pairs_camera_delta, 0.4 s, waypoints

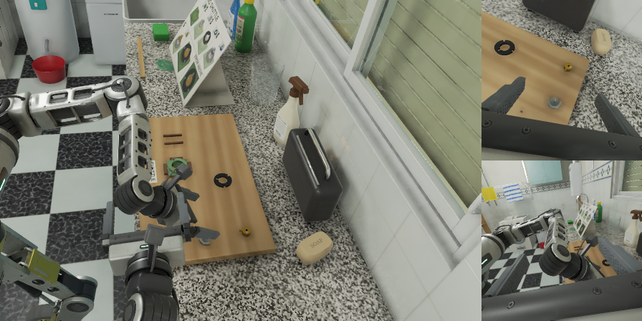R -166 78 705, -20 -66 72, 98 -12 16, 110. L -89 129 951, 58 29 76, 45 67 -60, 110. Base. Camera 1798, 11 -70 -70

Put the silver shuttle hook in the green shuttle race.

R: position x=+0 y=+0 z=+0 | L: position x=+1 y=+9 z=+12 rotation rx=+0.4 ry=+0.2 rz=+0.0 grip=-26 | base forward=+0 left=+0 turn_left=+0.0
